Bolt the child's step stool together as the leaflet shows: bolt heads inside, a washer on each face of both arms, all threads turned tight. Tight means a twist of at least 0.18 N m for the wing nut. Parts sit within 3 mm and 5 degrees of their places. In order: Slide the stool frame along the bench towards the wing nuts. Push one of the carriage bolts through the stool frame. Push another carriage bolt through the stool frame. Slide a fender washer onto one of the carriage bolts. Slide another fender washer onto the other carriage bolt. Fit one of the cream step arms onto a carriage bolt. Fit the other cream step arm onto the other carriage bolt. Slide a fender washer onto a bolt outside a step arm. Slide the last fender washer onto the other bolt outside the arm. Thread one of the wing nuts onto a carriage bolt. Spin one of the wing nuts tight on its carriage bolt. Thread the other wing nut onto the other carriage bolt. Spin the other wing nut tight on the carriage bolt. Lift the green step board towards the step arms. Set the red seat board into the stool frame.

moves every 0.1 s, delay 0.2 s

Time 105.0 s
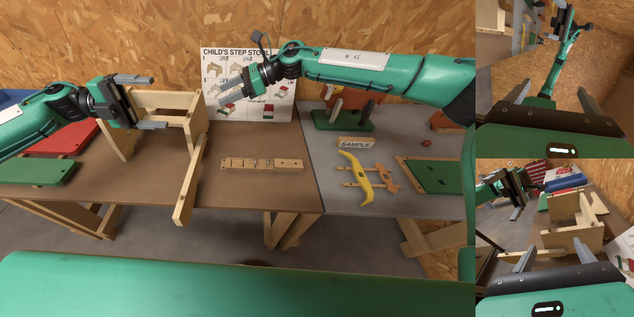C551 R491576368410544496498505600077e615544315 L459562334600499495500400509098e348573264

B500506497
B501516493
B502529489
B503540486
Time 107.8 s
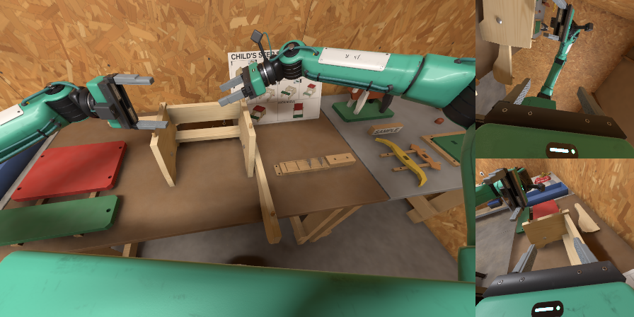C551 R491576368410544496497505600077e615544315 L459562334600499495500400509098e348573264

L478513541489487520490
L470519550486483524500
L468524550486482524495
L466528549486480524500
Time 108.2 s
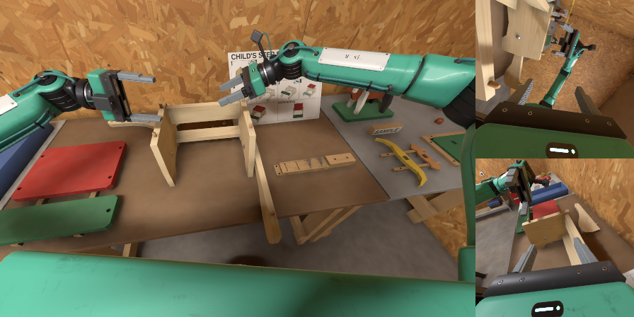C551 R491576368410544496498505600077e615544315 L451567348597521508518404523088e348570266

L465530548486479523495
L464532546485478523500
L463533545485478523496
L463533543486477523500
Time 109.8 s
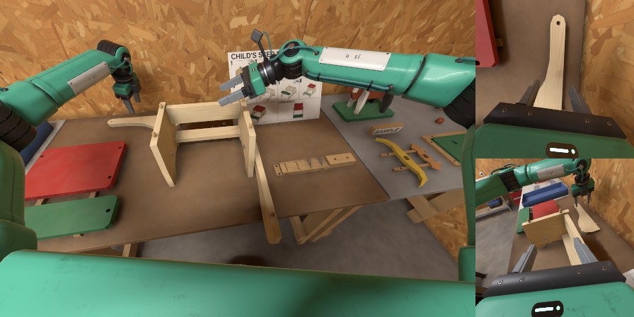C551 R491576368410544496498505600077e615543315 L386619411471596501493497600061e385562316

L494507500
hold
hold
hold
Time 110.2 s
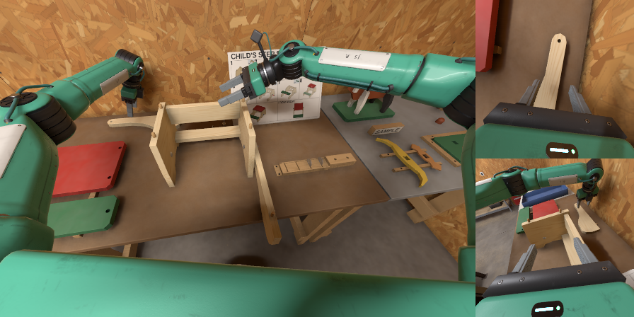C551 R491576367410544496497505600077e615543315 L383622412463593495486500599061e394564322

hold
hold
hold
hold
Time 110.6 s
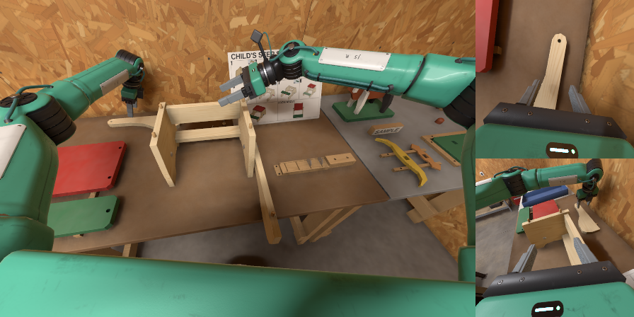C551 R491576368410544496497505600077e615543314 L383623412463593495487500599061e394564322

hold
L501498498
hold
L500498498
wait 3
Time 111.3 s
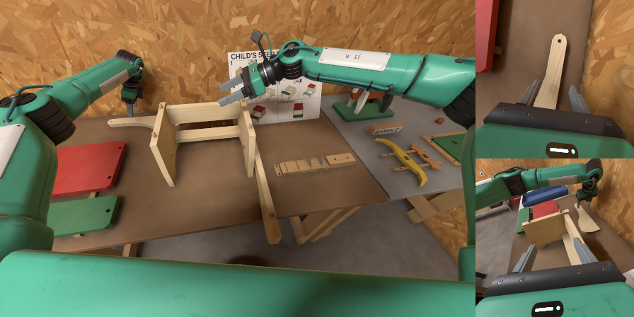C551 R491576368410544496497505600077e615543315 L383623412463593495487500599061e394564322

L494511496500500501500
L487523494
L484528493500500501500
L486524495
L490519495
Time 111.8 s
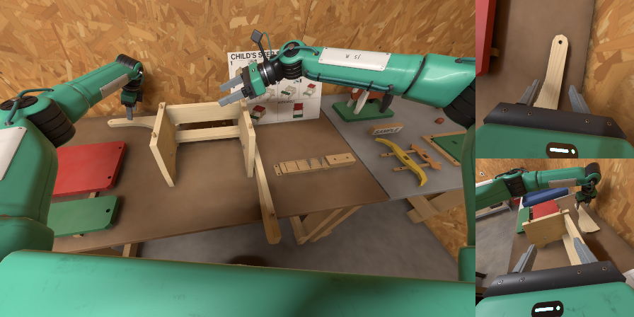C551 R491576368410544496498505600077e615543315 L379629411463593495487500599061e392568321

L494512497
L498505498
hold
L501500499500500501460
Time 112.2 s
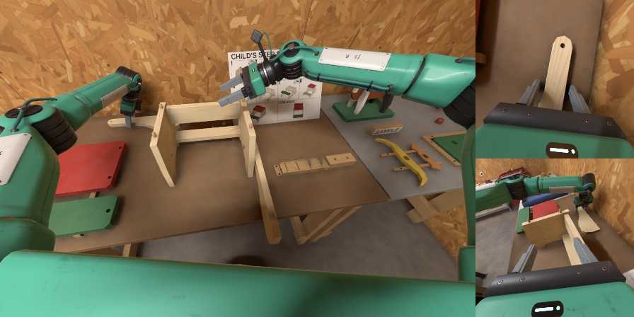C551 R491576368410544496498505600077e615543315 L375637410462592495487500599061e392571320

L501500499500500501460
L501500498500500500460
L500500498500500500490
L500500498500500500490
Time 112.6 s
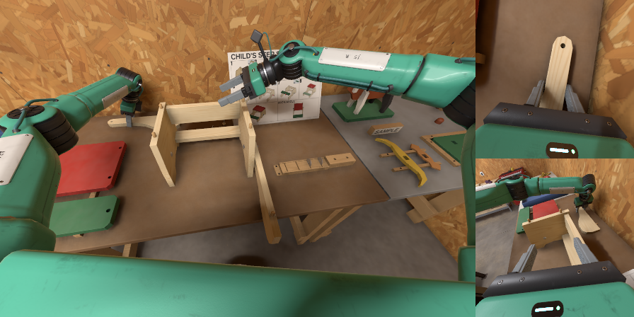C551 R491576368410544496497505600077e615543315 L375637410461592495487500599041e392571321

L500500498500500500490
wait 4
L500494498509500500500
L500488497519500501500
L499482494527500502500
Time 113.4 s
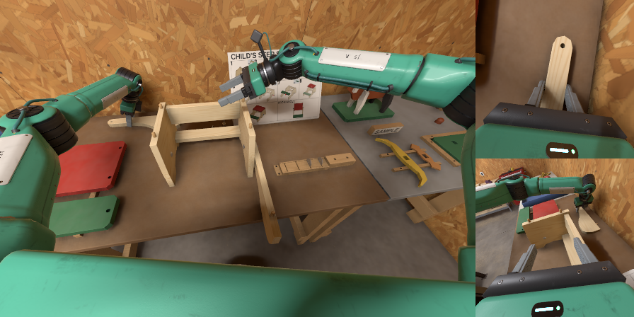C551 R491576368410544496497505600077e615543314 L375636410461592499487496599041e388570318

L501479492530500503500
L502478490532500503500
L503478488533500503500
L503478486533501504500
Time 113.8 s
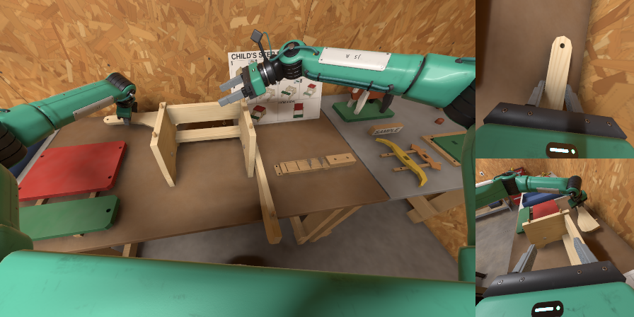C551 R491576368410544496497505600077e616543315 L376629407457583535488456589041e368568301

L503475485532501504500
L503464486527501503500
L500451487521501502500e485493476
L487449483512502500500e482486469
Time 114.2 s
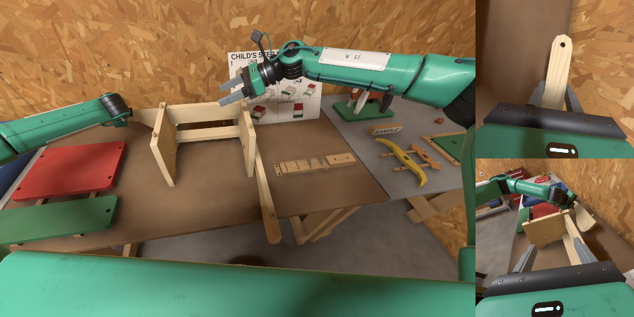C551 R491576368410544496497505600077e616544315 L377616401453554570493419558040e357569286

L472457478504505497500e479484459
L463465472499511494500
L465471469496517491500
L476476471496520490500
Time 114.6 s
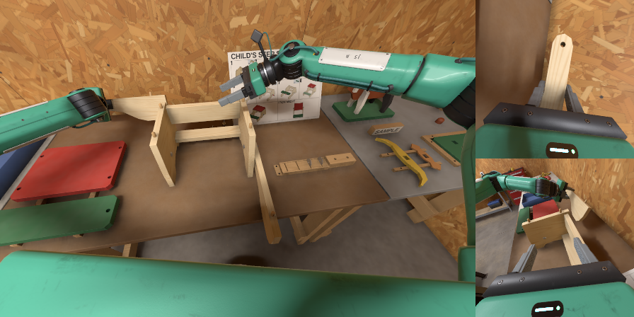C551 R491576368410544496497505600077e615543315 L365599391464553577495417555040e348563268

L489481475496521490500
L500485480497521491500
L506487482497520491500
L512488482498520491500
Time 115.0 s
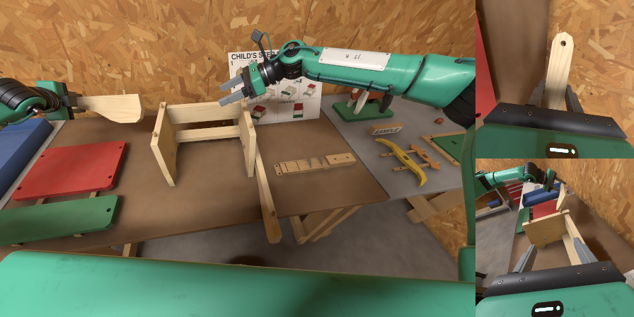C551 R492576368410544496497505600077e616544315 L361593383492559580501420560040e344560248

L516490482498520491500
L522491480498522491500
L529492479499524490500
L537493476500526488500
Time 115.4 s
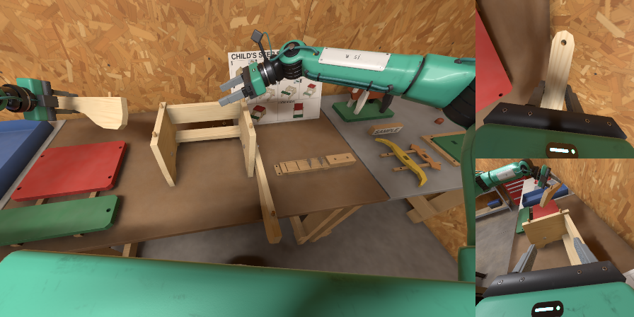C551 R492576368410544496497505600077e616544315 L367589375523560576509421560040e343560241

L546495472500528487500
L556497468501528486500
L561501465503527485500
L563505462505524485500
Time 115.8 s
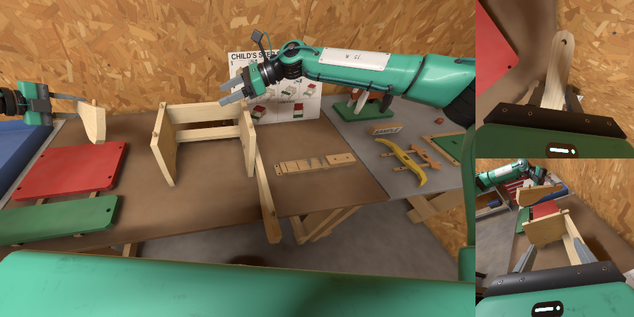C551 R492576368410544496497505600077e616544315 L388587363563550560517417552040e343560238

L561509462505520486500
L558513462506515487500
Re499501501 L554516461507511487500e500505493
L550520460508506487500
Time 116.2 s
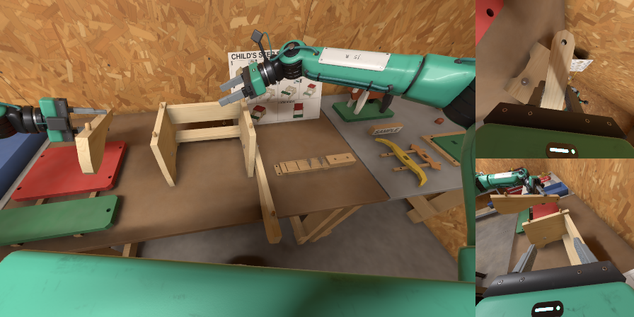C551 R492576368410544496497505600077e616544315 L412591349584531545512409540040e343560236

L544522460508502489500
L536527462506499491500
L528526467505497493500
L516517479503498496500
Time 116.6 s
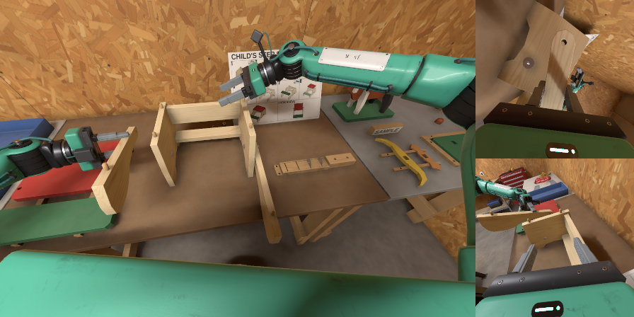C551 R491576368410544496497505600077e615544315 L427600335588515546500405530040e343561230

hold
hold
L501499499
hold
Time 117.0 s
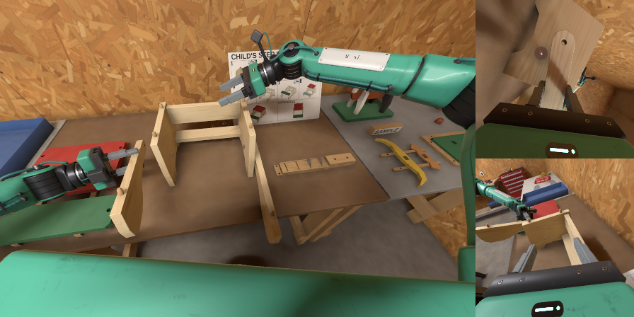C551 R491576368410544496497505600077e615544315 L431605330587510548496404527040e343562229

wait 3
L502499499
L502499499499500499500
hold
hold
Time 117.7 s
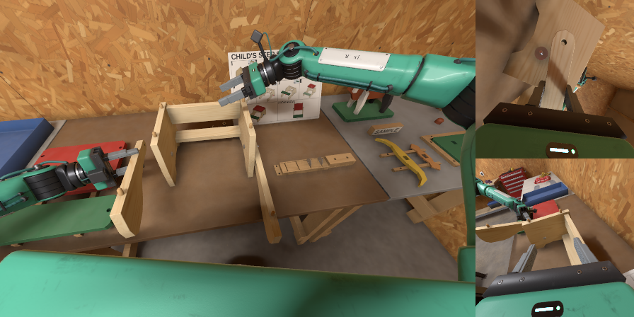C551 R491576368410544496497505600077e615544315 L431605330587510548496404527040e343562229

L504505494500504499500
L507512488500509498500
L508515486500511498500
L507515487500510498500
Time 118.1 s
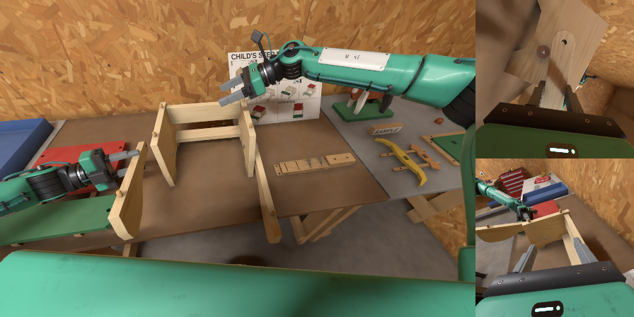C551 R491576368410544496498505600077e615544315 L433609328591508541497404527040e343562232

L506512491500507499500
L504510495
hold
L501501499
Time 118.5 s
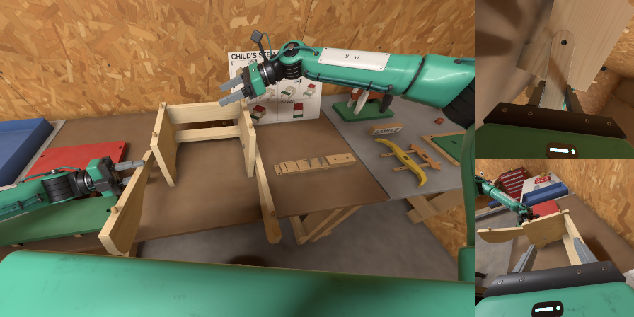C551 R491576368410544496498505600077e615544315 L434613325594507533498404527040e343562237

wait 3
L502499499
L504499499
L505499500499501500500
L506499500
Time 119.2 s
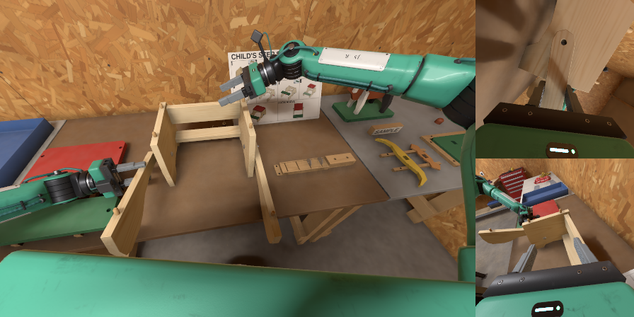C551 R491576368410544496498505600077e615544315 L435614325594507533498404527040e343562238

L506498500
L507498499500500500500
L509500499502500500500
L512501500504500500500
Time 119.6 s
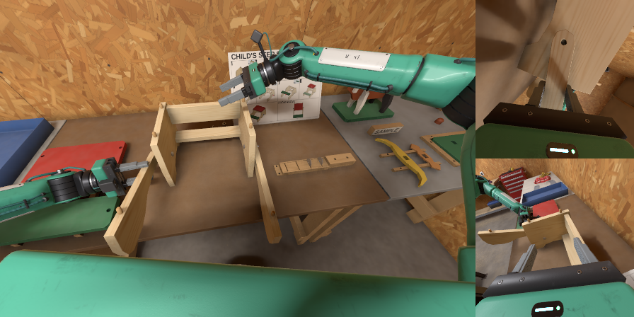C551 R491576368410544496498505600077e615544315 L437614325594508533498404528040e343562240

L513501500505501501500
L512502499505501501500
L510503499505501501500
L509502499505501500500
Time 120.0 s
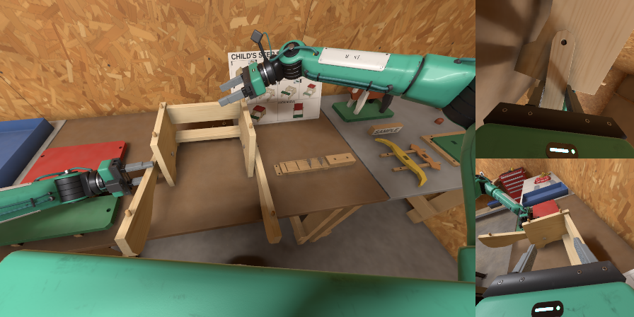C551 R491576368410544496498505600077e615544315 L441615326594507532499402521040e343563244

L506501499503501500500
hold
hold
hold
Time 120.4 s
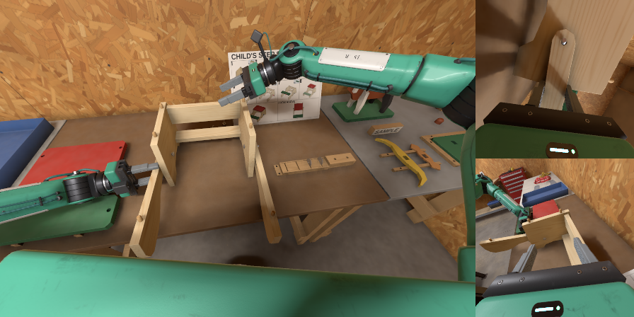C551 R491576368410544496497505600077e615544315 L444616326595505532500401515040e344563247

hold
L502499499500500500510
L502499499500500500509
hold
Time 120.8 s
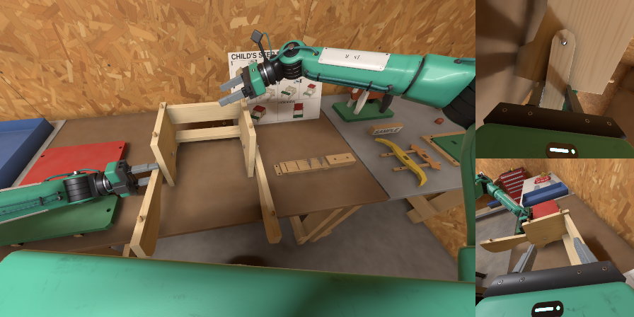C551 R491576368410544496497505600077e615544315 L444616326595505532500401515040e344563247

hold
L501498499500500500511
hold
hold
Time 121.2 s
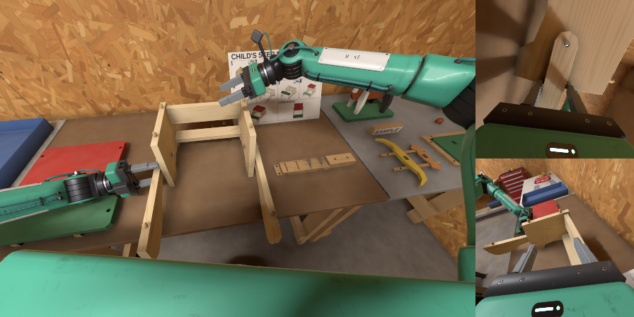C551 R491576368410544496497505600077e615544315 L444616326595505532500401515051e344563247

hold
L501498499500500500513
hold
hold
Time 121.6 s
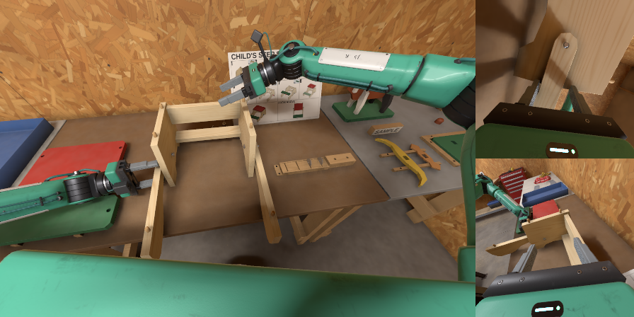C551 R491576368410544496498505600077e615544315 L444616326595505532500401515072e344563247

hold
L501499499500500500511
hold
hold
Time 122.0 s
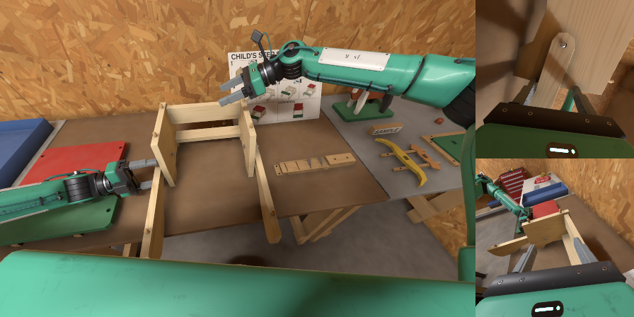C551 R491576368410544496497505600077e615544315 L444616326595505532500401515085e344563247

hold
hold
hold
R525502493502497509494 L491499496
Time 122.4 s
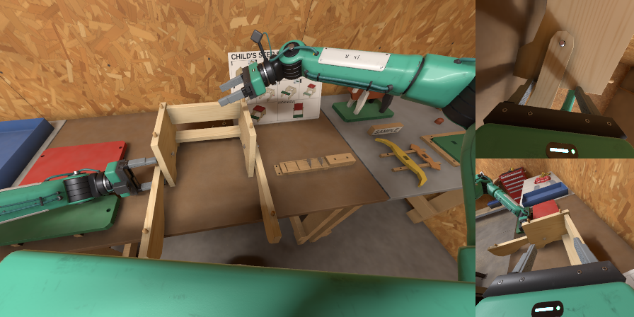C551 R491576368410544496497505600077e615544315 L444616326595505532500401515087e344563247

R548505488503493517489 L480496492
R563510486504492518500 L477483491
R563510485505493515494 L480471491
R560513484505494508500 L487477494
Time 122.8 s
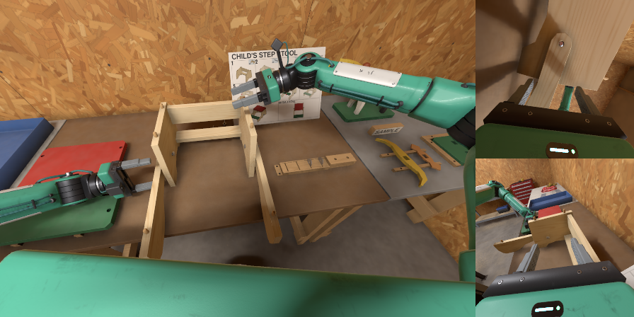C551 R507578365405528490490501599066e629559308 L437613323595505532500401515087e343562239

R559516485504494501495
R560520487504496494500
R560524488504497487494
R560527488504499480500
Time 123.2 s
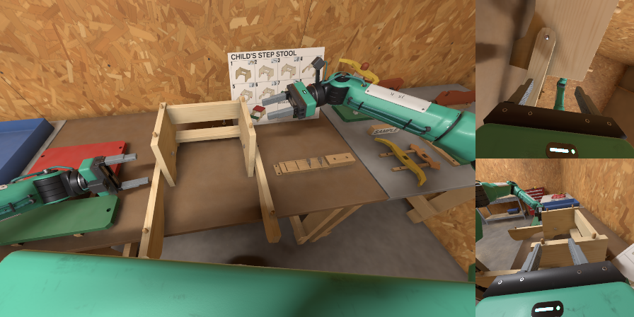C551 R531585359405526485483494598055e642567295 L434608322595505532500401515087e343561233

R559529489504500475494
R560532490504501471500
R561534491503501467500
R561536492503502465500e508475485
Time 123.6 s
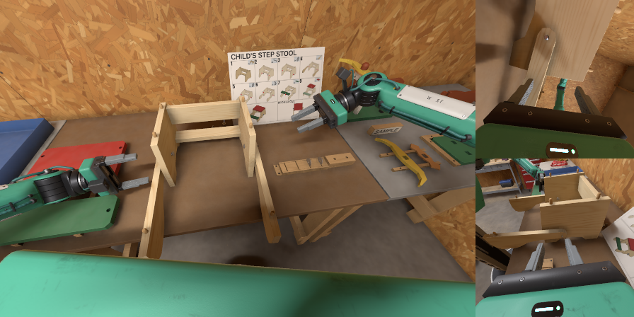C551 R556598355418556487481494598043e651559284 L434608322595505532500401515087e343561233

R559537493504503465500
R556542494504503466500
R548542494503502469500
R530527496501501480500
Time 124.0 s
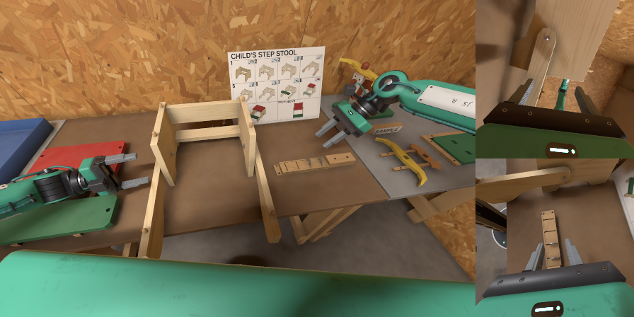C551 R581613352453588493483498598043e655551278 L434608323595505532500401515087e343561233

R511510499
hold
R500499499
hold
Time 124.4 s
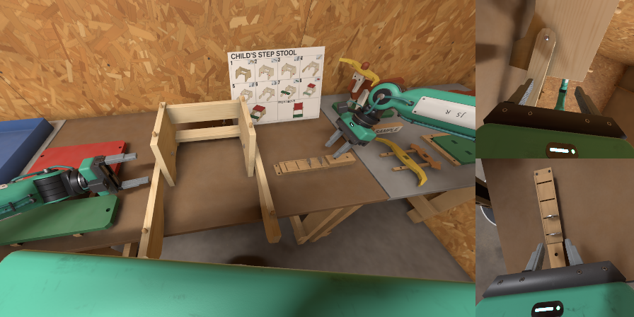C551 R588620352469595494483500599043e654550278 L434608323595505532500401515087e343561233

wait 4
R498500499 L499499500
hold
hold
hold
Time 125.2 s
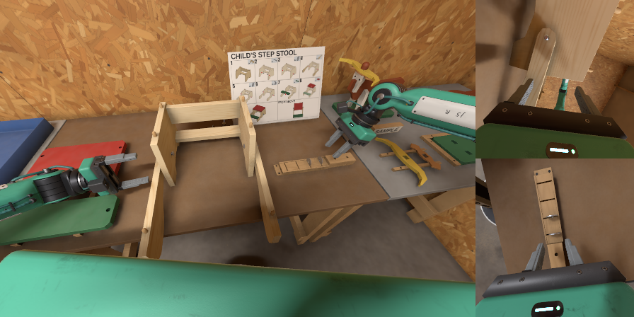C551 R588620352469595494483500599043e654550278 L433608323595505532500401515087e343561233

R497511498
R494522497501500499500
R493526497
R494521497
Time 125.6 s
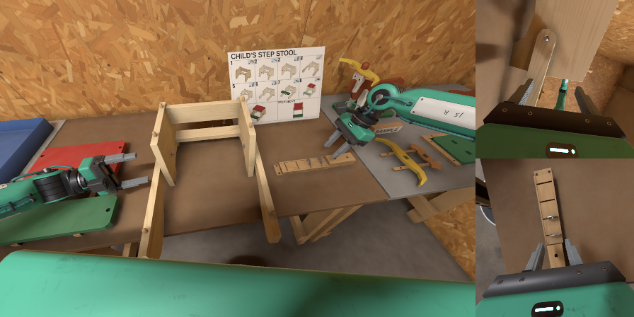C551 R587624351469595494483500599043e654552279 L433608323595505532500401515087e343561233

R496515497500501500500
R497510498
hold
hold
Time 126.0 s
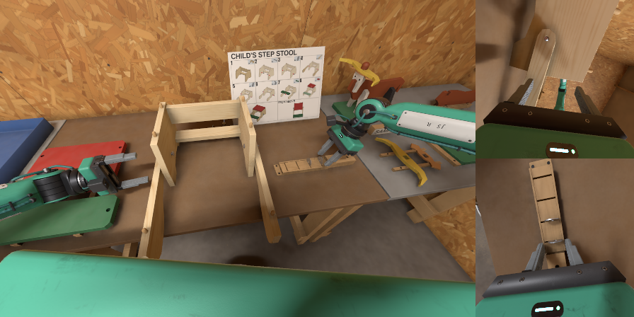C551 R584632351470595495484500599043e653554281 L433608323595505532500401515087e343561233

hold
R500500499500500500460
R500500499500500500460
R500500499500500500462
